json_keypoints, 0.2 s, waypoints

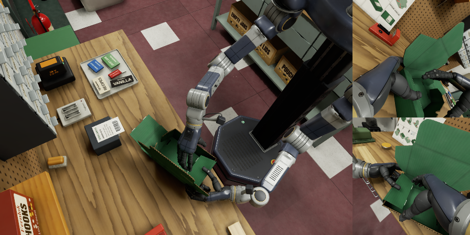R 590 49 978, -17 33 -93, 90 44 0, 96, tips 15 -12 123, 21 106 124, 4 107 125, -13 107 121, -27 102 104. L 631 117 952, 23 -97 -10, -97 -24 11, 78, tips 16 0 124, 24 -93 125, 6 -94 125, -10 -40 66, -22 -39 60. Base. Camera 859 267 1899, -27 -39 -88, -87 50 5
{"right": {"points": [609.6, 9.1, 1089.5, 537.6, 23.6, 978.2, 641.8, 74.7, 978.0], "thumb": [15.1, -12.0, 123.1], "index": [20.9, 106.1, 123.8], "middle": [4.2, 106.6, 125.4], "ring": [-12.6, 106.6, 121.5], "little": [-27.2, 101.9, 103.5]}, "left": {"points": [603.7, 233.7, 964.2, 583.5, 105.9, 957.3, 678.2, 129.1, 947.0], "thumb": [15.9, -0.4, 124.1], "index": [23.7, -93.1, 125.3], "middle": [5.8, -93.8, 125.4], "ring": [-10.2, -39.9, 66.0], "little": [-21.5, -39.3, 59.6]}, "base": [0.0, 0.0, 0.000]}

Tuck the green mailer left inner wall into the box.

{"right": {"points": [605.7, 9.1, 1084.8, 534.1, 25.8, 973.6, 639.8, 73.6, 973.3], "thumb": [15.5, -12.7, 123.2], "index": [20.7, 106.7, 123.7], "ring": [-12.6, 106.6, 121.4], "little": [-27.8, 104.0, 102.2]}, "left": {"points": [602.2, 232.4, 954.7, 582.7, 105.1, 946.0, 675.0, 127.1, 937.9], "thumb": [-7.0, -2.3, 120.2], "index": [23.5, -91.1, 125.8], "middle": [5.8, -93.6, 125.5], "ring": [-9.8, -40.3, 66.3], "little": [-21.3, -39.3, 59.6]}, "base": [0.0, -0.1, 0.000]}
